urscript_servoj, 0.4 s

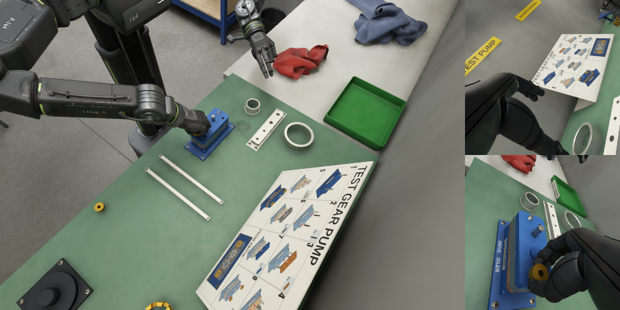R joints 100 64 -117 114 96 -36 -14, 475 -197 91, 0 0 -100, 54 84 0, 17, tips 13 25 104, 20 53 105, 5 55 106, -8 33 50, -17 33 45. L joints 101 48 -124 125 -20 -42 95, 540 71 165, 67 -20 -72, -47 64 -61, 80, tips 13 7 104, 20 -85 106, 5 -86 105, -9 -34 55, -19 -34 49. Torso joints 732. Base. Camera 779 -466 690, -25 40 -88, 80 59 4
servoj([1.7535, 1.1208, -2.0376, 1.9832, 1.6764, -0.6252, -0.2378]) # right
rq_move(201) # right
set_thumb([0.013, 0.025, 0.104]) # right
set_index([0.020, 0.053, 0.105]) # right
set_middle([0.005, 0.055, 0.106]) # right
set_ring([-0.008, 0.033, 0.050]) # right
set_little([-0.017, 0.033, 0.045]) # right
servoj([1.7584, 0.8430, -2.1667, 2.1733, -0.3475, -0.7392, 1.6576]) # left
rq_move(3) # left
set_thumb([0.013, 0.007, 0.104]) # left
set_index([0.020, -0.085, 0.106]) # left
set_middle([0.005, -0.086, 0.105]) # left
set_ring([-0.009, -0.034, 0.055]) # left
set_little([-0.019, -0.034, 0.049]) # left
set_torso([0.732])
set_base([0.000, 0.000, 0.0000])

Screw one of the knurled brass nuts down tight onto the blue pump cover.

servoj([1.8107, 1.1289, -2.0999, 2.1260, 1.1351, -0.6692, 0.5918]) # right
rq_move(249) # right
set_thumb([0.015, 0.048, 0.095]) # right
set_index([0.018, 0.041, 0.101]) # right
set_middle([0.005, 0.041, 0.100]) # right
set_ring([-0.009, 0.035, 0.048]) # right
set_little([-0.018, 0.035, 0.043]) # right
servoj([1.7673, 0.8434, -2.1673, 2.1771, -0.3375, -0.7387, 1.6539]) # left
rq_move(4) # left
set_index([0.020, -0.084, 0.106]) # left
set_little([-0.018, -0.034, 0.049]) # left
set_torso([0.730])
